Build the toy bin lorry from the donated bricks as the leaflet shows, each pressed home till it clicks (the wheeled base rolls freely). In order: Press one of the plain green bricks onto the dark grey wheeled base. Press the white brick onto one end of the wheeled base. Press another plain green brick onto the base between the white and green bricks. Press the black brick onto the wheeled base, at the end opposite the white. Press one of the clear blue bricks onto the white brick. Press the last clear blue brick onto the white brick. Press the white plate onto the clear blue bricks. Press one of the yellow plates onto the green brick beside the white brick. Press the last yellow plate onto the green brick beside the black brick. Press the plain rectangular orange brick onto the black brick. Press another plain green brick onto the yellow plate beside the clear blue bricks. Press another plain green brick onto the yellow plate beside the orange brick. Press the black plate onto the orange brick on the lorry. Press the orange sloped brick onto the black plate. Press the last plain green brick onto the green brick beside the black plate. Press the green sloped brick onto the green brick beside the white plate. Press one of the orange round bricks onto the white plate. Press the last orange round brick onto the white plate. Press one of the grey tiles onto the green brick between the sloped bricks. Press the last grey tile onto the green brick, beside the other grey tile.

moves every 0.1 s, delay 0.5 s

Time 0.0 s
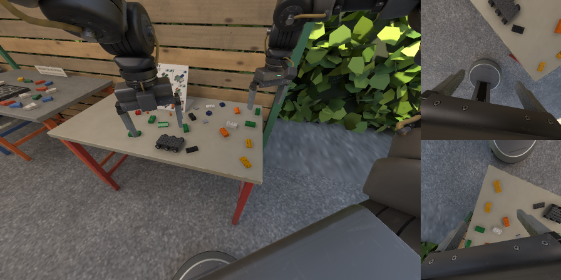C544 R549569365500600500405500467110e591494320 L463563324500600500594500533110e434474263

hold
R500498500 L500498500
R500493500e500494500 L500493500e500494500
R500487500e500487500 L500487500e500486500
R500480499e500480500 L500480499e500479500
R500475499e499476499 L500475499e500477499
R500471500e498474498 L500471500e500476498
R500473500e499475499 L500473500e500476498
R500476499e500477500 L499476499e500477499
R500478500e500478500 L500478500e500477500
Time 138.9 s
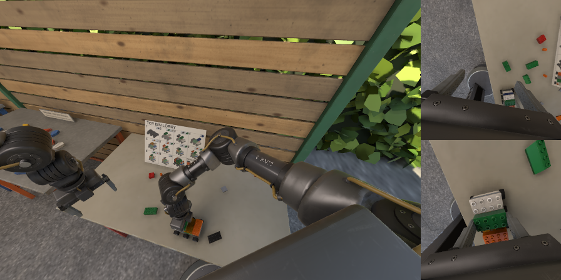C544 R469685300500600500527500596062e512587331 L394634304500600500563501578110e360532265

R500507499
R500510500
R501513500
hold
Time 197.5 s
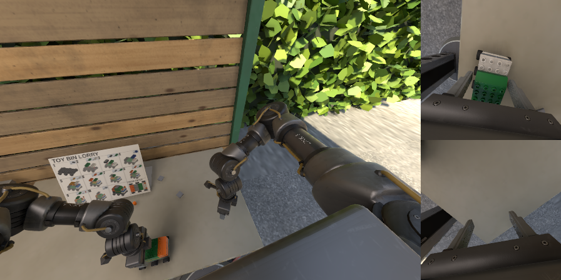C544 R515669310500600500528500596078e554572347 L432685274500600500477500597078e377587279

L490473515500493500500
L479480528500486500483
L471491540500481500500e482476492
L468500544500479500492e485484491
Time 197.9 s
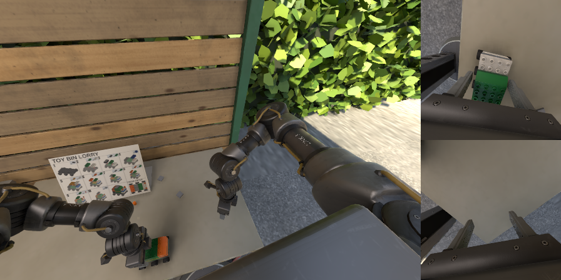C544 R515670310500600500528500596078e554573347 L432685274500600500477500597078e377587279

L467506545500479500500
L468507545500478500491
L469507545500479500500
L468507544500479500494
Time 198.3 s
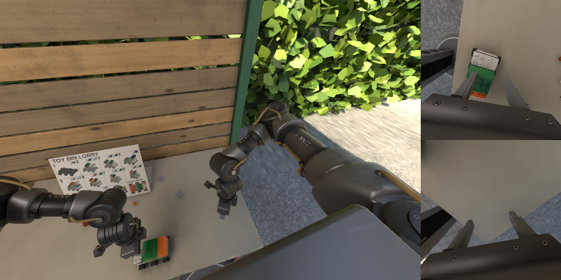C544 R514670310500600500528500596078e554573347 L425675283500600500462500593061e371576279

L468507544500479500500
L468508544500479501500
L469511544501479501500
L471516541501479500500
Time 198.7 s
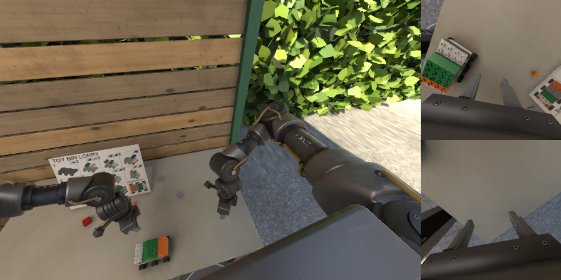C544 R515670310500600500528500596078e554573347 L413678301500600500437500578044e369574277

L476525533501480500500
L482532526500482500500
L490530514500488501500
L495523506501493501500
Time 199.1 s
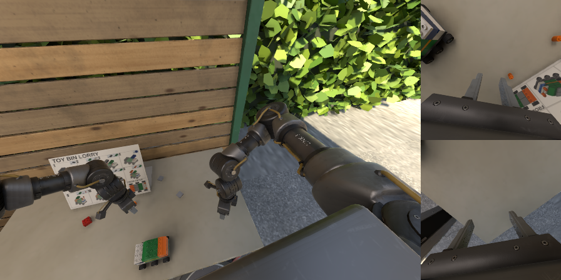C544 R515670310500600500528500596078e554573347 L401681318500600499418500557038e371576279

L499512501
L500505500
hold
hold
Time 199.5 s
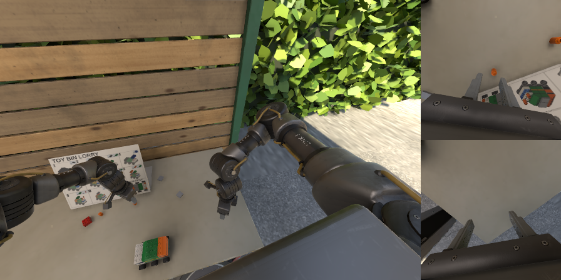C544 R515670310500600500528500596078e554573347 L393691328501600499407501537038e378582282

hold
L499504499500494500500
L498510498500488500500
L498516498500490500500
